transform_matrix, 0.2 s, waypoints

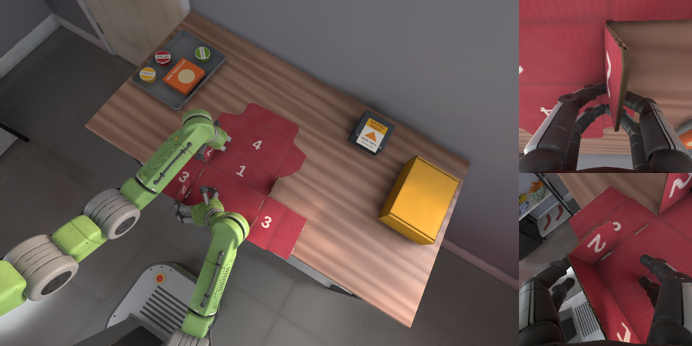R 502 58 45, 11 67 -73, 85 -45 -28, 96, tips 19 -54 147, 18 58 147, -18 60 146, -18 -58 146. L 735 119 22, 32 1 -95, -2 100 0, 0, tips 18 5 145, 18 -2 145, -18 -5 146, -18 5 146. Base. Camera 422 -170 947, 29 11 -95, 53 -84 7
right matrix: 0.522 0.845 0.114 0.502 0.588 -0.454 0.669 0.058 0.618 -0.282 -0.734 0.045; gripper: 0.096; thumb: 0.019 -0.054 0.147; index: 0.018 0.058 0.147; middle: -0.018 0.060 0.146; ring: -0.018 -0.058 0.146
left matrix: -0.947 -0.025 0.319 0.735 -0.023 1.000 0.009 0.119 -0.319 0.001 -0.948 0.022; gripper: 0.000; thumb: 0.018 0.005 0.145; index: 0.018 -0.002 0.145; middle: -0.018 -0.005 0.146; ring: -0.018 0.005 0.146
base: 0.000 0.000 0.000

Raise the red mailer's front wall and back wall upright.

right matrix: 0.532 0.841 0.097 0.495 0.588 -0.449 0.672 0.059 0.609 -0.301 -0.734 0.040; gripper: 0.095; thumb: 0.019 -0.054 0.146; middle: -0.018 0.061 0.147
left matrix: -0.950 -0.022 0.312 0.727 -0.021 1.000 0.007 0.117 -0.312 0.000 -0.950 0.019; thumb: 0.018 -0.019 0.130; index: 0.018 0.032 0.120; middle: -0.018 0.031 0.120; ring: -0.018 -0.030 0.121
